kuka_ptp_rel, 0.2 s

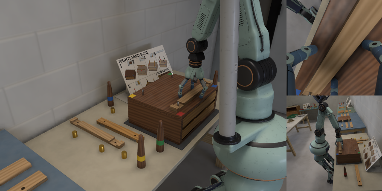R joints 2 9 143 -1 19 -17, 273 -11 177, 1 -1 -100, 96 29 0, 104, tips 0 -46 146, 58 34 147, -58 34 146. Torso joints 255. Base. Camera -499 819 752, 73 -50 -47, -57 -82 -1

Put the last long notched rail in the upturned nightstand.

PTP_REL {A1 -0.18, A2 -3.14, A3 -0.38, A4 0.07, A5 3.49, A6 0.35}
GRIP(104.0)
